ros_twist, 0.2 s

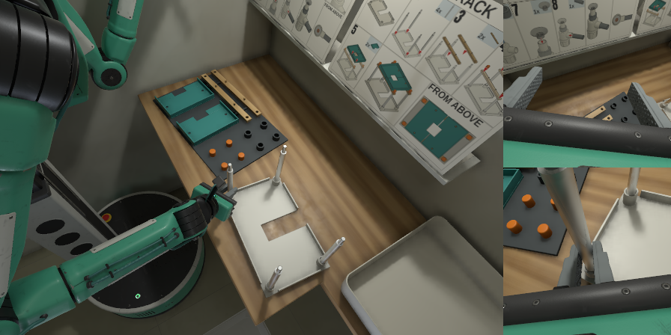R 343 -254 873, 75 36 -56, 43 -90 0, 15. L 555 155 1233, 75 -45 -48, -54 -84 -6, 110. Base. Camera 137 -609 1610, 34 44 -83, 84 -54 6

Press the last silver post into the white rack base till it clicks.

right_twist: {linear: {x: 0.002, y: 0.001, z: 0.048}, angular: {x: 0.00, y: 0.00, z: 0.00}}
right_gripper: {position: 0.000}
left_twist: {linear: {x: 0.000, y: 0.000, z: 0.000}, angular: {x: 0.00, y: 0.00, z: 0.00}}
left_gripper: {position: 0.110}
cmd_vel: {linear: {x: 0.000, y: 0.000}, angular: {z: 0.00}}
